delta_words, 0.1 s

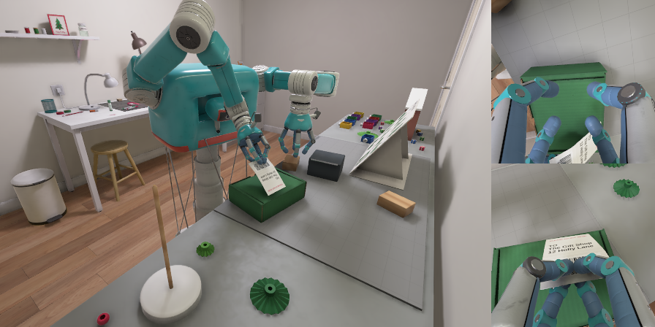R 53 318 683, 39 64 -66, -84 54 4, 0, tips 0 -8 121, 10 0 120, 0 5 124, -7 0 124. L 169 300 743, 0 100 0, 99 0 -13, 43, tips 0 28 123, 29 0 123, 0 -28 123, -28 0 123. Base. Camera 464, 1 43 90, 100 -2 0

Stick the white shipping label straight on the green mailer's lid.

R left 8 down 21 away 15 tipaway 0t499503499i499498500m500489494r511500494 L left 12 down 5 near 35 ccw 4 open 1t500500500i501500500m500500500r500500500
